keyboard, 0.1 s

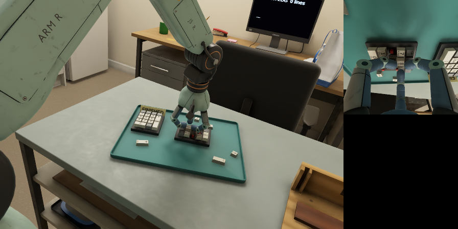R 107 430 677, 2 99 17, -76 -10 65, 15, tips 0 -17 132, 14 9 133, -11 6 131. Base. Camera 468, 6 50 86, 99 -12 0

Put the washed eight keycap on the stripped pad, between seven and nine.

> f1 w1 x3
